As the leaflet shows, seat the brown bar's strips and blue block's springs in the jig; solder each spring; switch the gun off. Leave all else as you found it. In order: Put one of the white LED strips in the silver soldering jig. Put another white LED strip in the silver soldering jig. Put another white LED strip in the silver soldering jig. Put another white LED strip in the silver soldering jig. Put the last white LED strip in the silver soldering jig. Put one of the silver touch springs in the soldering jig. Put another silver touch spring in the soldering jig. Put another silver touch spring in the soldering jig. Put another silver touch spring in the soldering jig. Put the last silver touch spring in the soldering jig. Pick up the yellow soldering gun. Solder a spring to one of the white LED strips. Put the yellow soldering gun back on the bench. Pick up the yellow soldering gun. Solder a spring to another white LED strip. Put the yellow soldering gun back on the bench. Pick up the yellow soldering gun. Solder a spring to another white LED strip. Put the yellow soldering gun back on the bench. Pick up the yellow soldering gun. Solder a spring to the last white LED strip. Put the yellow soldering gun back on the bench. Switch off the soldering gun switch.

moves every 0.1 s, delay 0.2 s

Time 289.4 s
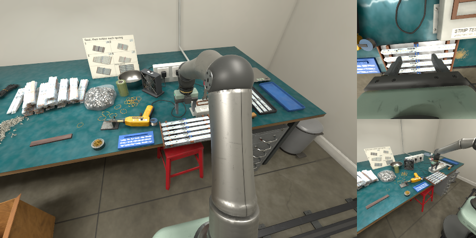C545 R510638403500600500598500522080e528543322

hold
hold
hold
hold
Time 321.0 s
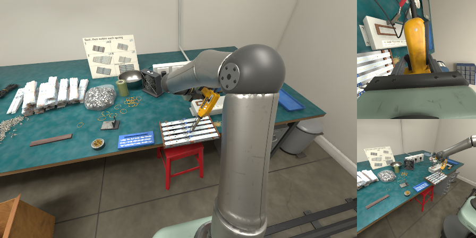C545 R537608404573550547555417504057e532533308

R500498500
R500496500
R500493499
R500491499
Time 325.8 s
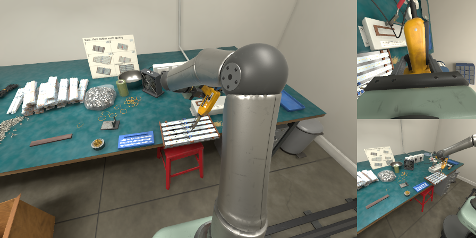C545 R537605404573550547555417504057e532532306

hold
hold
hold
hold
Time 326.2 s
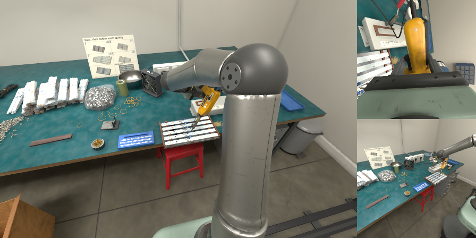C545 R537605404573550547555417504057e532532306

hold
hold
hold
hold
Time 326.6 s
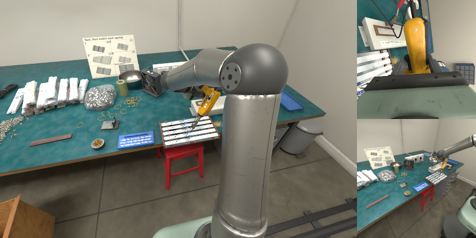C545 R537605404573550547555417504057e532532306

hold
hold
R499498500
R496492500
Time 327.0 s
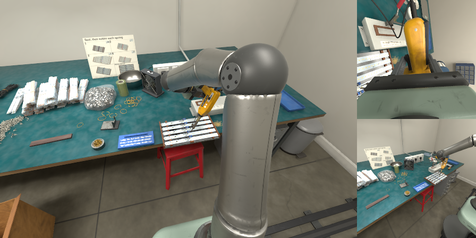C545 R537605404573550547555417504057e532532306

R491485501
R480480504499501504500
R469481508497503509500
R460493511495505514500
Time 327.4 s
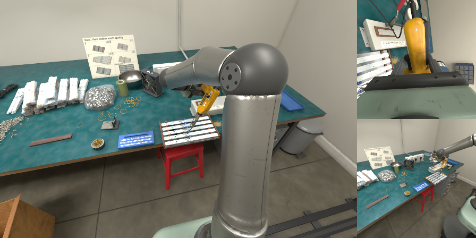C545 R535602404573550547555417504057e531532306

R455507513494507519500e496517528
R453517512494508521500e496521532
R452522511494508521500
R449527509493508521500
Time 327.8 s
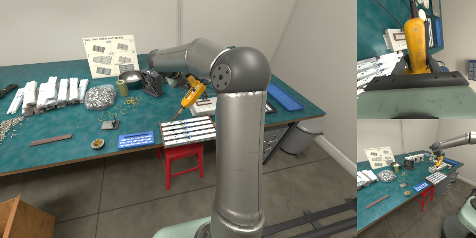C545 R518599409563568537572431504057e529536313

R448531507493508521500
R448535505493507520500
R450538503494507519500
R451540501494507519500e494527523
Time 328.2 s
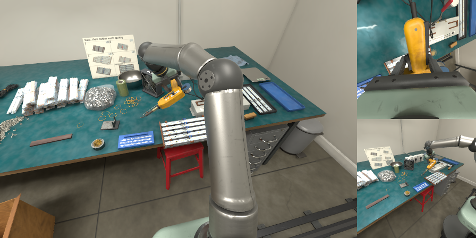C545 R495611413541589522591458500057e524548327

R451540500494506518500e495528522
R452541500494506517500e493529520
R452541499494506517500
R459540500494506515500
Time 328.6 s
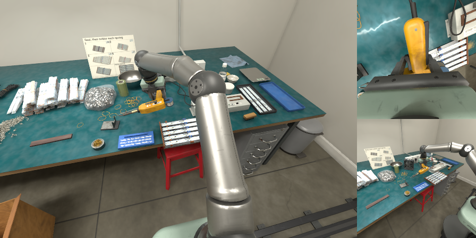C545 R473628414516598509599485492057e520561338

R467537500495505512500
R480533500498503507500
R493527500
R499519500500500501500
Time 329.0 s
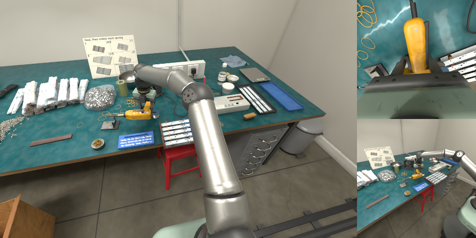C545 R455646414494600499599506484057e516574345

R500513499
R501509500
R501507500
R500504500
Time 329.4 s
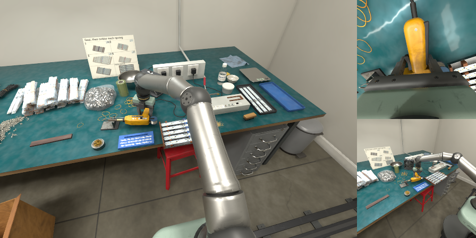C545 R453656414492600499598508483057e515578347

hold
hold
hold
hold
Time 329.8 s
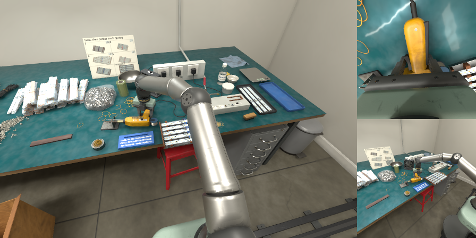C545 R453658414491600499598509483057e515579348

R499500500500500500510
R498500501500500500506
R497500501500500499512
hold
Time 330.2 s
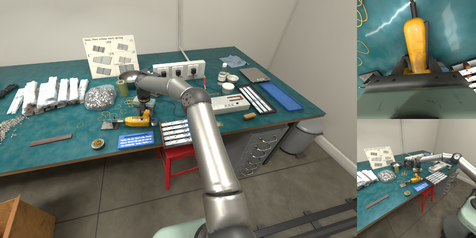C545 R453658414491600499598509483059e515579348

hold
hold
R501500499500500500491
R503500499500500500492
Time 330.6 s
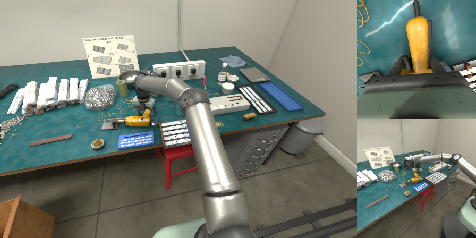C545 R452658414492600499598508483070e514579348

R503500500
R502500500
hold
R501500500500500500490
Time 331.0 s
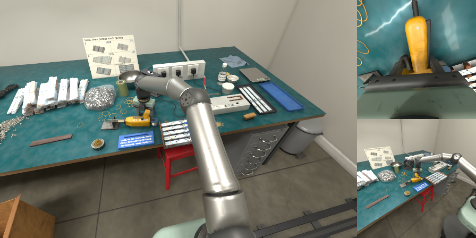C545 R452658414492600499598508483064e515579348

R500500500500500500490
R500500500500500500490
R500500500500500500490
R500500500500500500490
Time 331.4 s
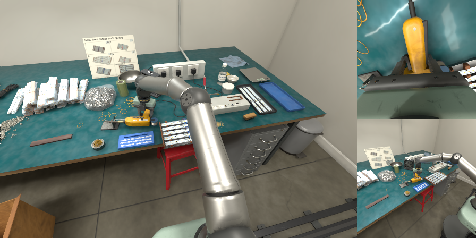C545 R453658414492600499598508483057e515579348

R500500500500500500490
hold
hold
hold
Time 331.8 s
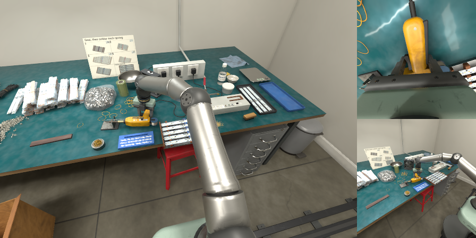C545 R453658414492600499598508483057e515579348

hold
hold
hold
hold
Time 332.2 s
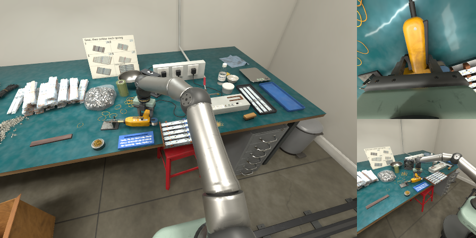C545 R453658414492600499598508483057e515579348

R500494500
R500486500e502497499
R501475500e503493497
R506467500501499498500e502487494
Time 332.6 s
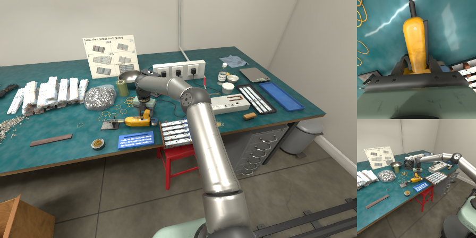C545 R453658413492600499598508483057e515578347

R520459502503497493500
R534456503505495489500
R544457504506494485500
R548457504507494483500
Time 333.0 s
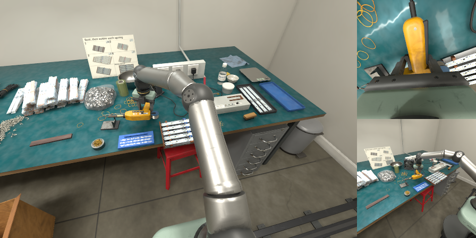C545 R457643414497600501599503485057e517572344

R549457505507494482500
R550457504506493482500
R551459503506493481500e510476482
R553459502507493479500e511476481
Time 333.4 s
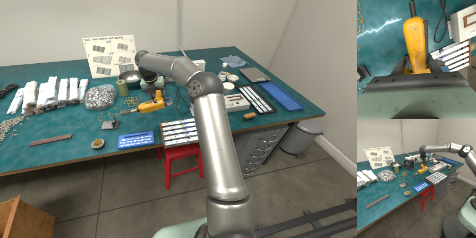C545 R477624416520597513598480494057e520559337

R553462501508492478500
R552467499508492478500
R550473496507492478500
R548479494507492478500
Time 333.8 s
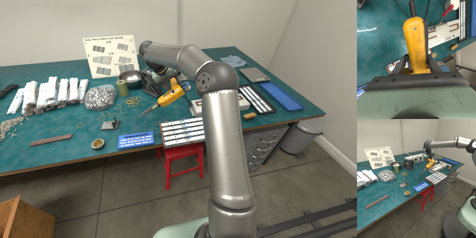C545 R501607417546585526588452501057e524548327

R548485492508492478500
R547492492507493479500
R538507494504496486500e509493490
R527521496501499494500
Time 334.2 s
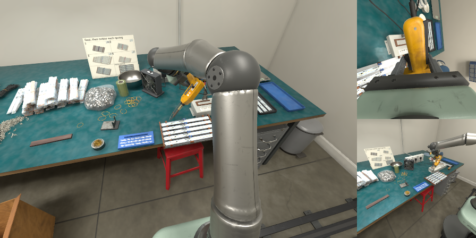C545 R523598414567561542566425504057e528537315

R515521498500500498500
R505514499
R501507499
hold
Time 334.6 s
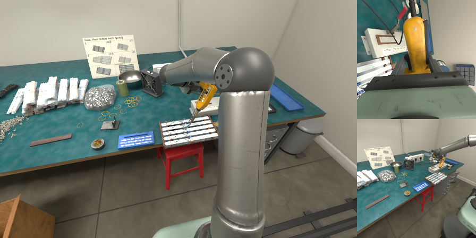C545 R535604413573550547555417503057e531536313

hold
hold
hold
hold
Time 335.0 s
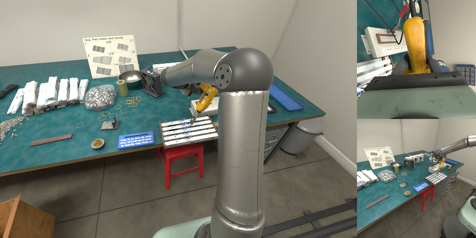C545 R536606412573550547555417503057e531536313

hold
hold
hold
hold
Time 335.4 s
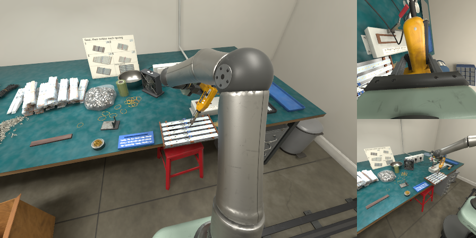C545 R536606412573550547555417503057e531536313

R500500500
hold
hold
R500501499
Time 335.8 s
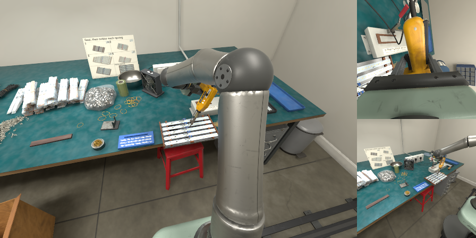C545 R536606412573550547555417503057e531536313

R500503499
R499503500
R499502500
hold
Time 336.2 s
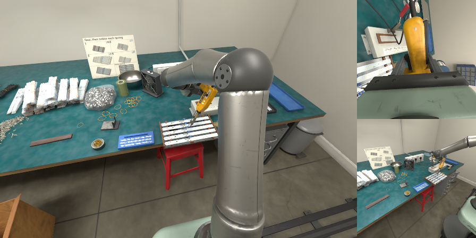C545 R536607412573550547555417503057e531536313

hold
hold
hold
R500501500
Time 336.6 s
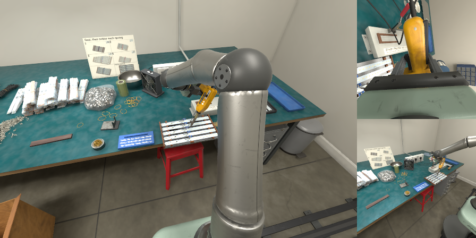C545 R535607412573550547555417503057e531537314

R501502499
hold
R500501500
R500501500501500499500
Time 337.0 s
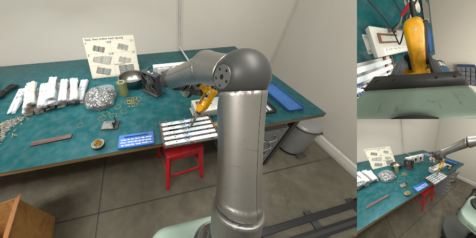C545 R536608412573550547555417503057e531537314

R500500500501500499500
hold
hold
hold
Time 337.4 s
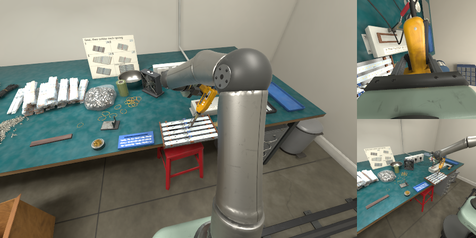C545 R536608412573550547555417503057e531537314

hold
hold
hold
hold
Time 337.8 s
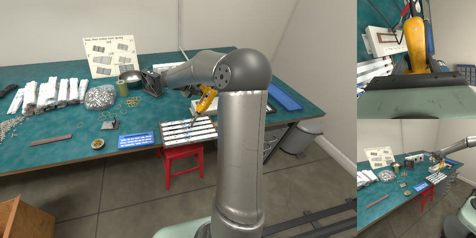C545 R536608412573550547555417503057e531537314

hold
hold
hold
hold
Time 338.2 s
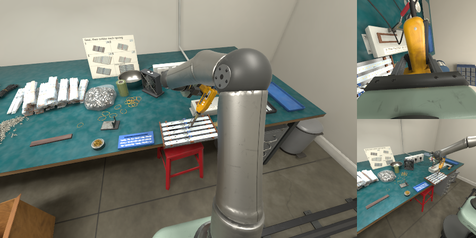C545 R536608412573550547555417503057e531537314

hold
hold
hold
hold
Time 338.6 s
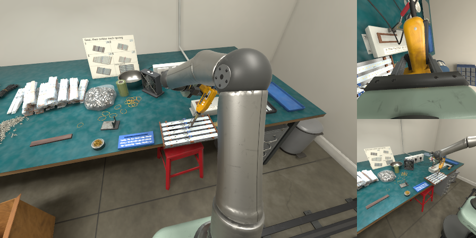C545 R536608412573550547555417503057e531537314

hold
hold
hold
hold
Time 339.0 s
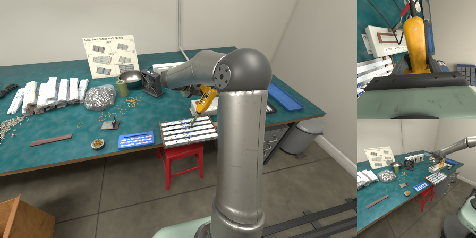C545 R536608412573550547555417503057e531537314

hold
hold
hold
R500499500
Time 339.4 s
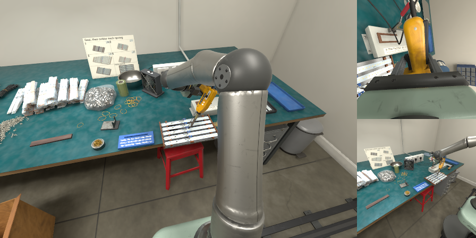C545 R536608412573550547555417503057e531537314

R500497500
R500493500
R500490500
R500493500
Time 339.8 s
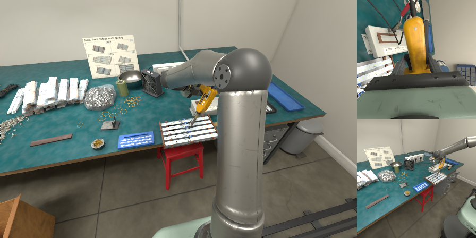C545 R536608412573550547555417503057e531537314

R500497500
hold
hold
hold
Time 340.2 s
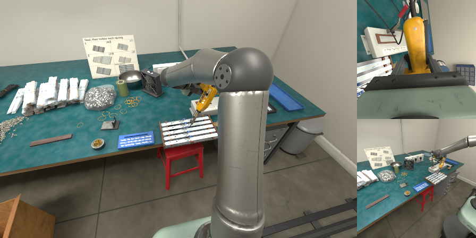C545 R536605412573550547555417503057e531536313

hold
hold
hold
hold
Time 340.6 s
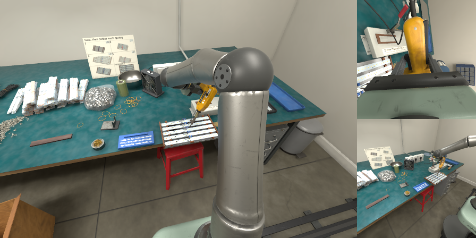C545 R536605412573550547555417503057e531536313

hold
hold
hold
hold
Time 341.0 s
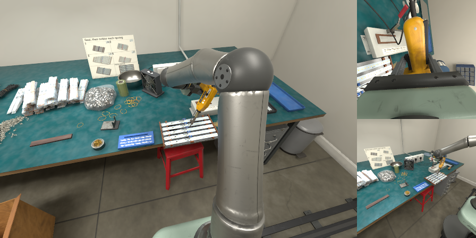C545 R536605412573550547555417503057e531536313

hold
hold
hold
hold
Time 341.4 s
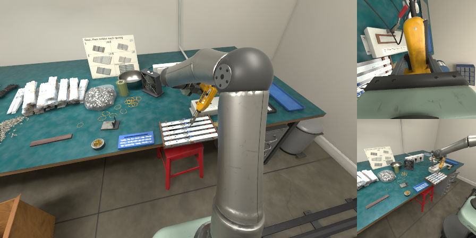C545 R536605412573550547555417503057e531536313

hold
hold
hold
hold
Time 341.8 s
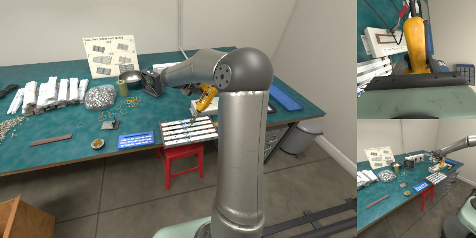C545 R536605412573550547555417503057e531536313

hold
hold
hold
hold
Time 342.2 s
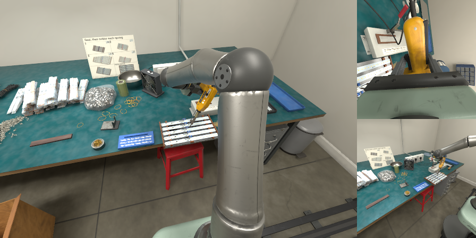C545 R536605412573550547555417503057e531536313

hold
hold
hold
hold
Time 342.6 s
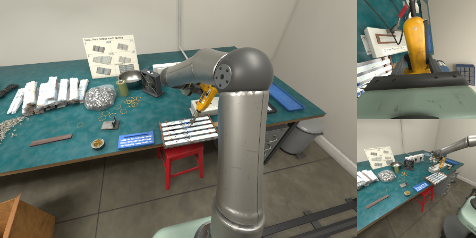C545 R536605412573550547555417503057e531536313

hold
hold
hold
hold
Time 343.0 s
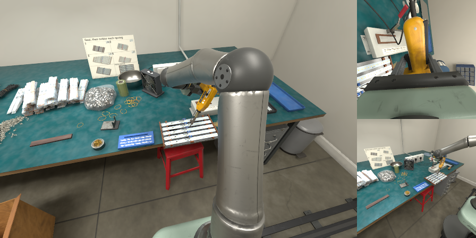C545 R536605412573550547555417503057e531536313

hold
hold
hold
hold
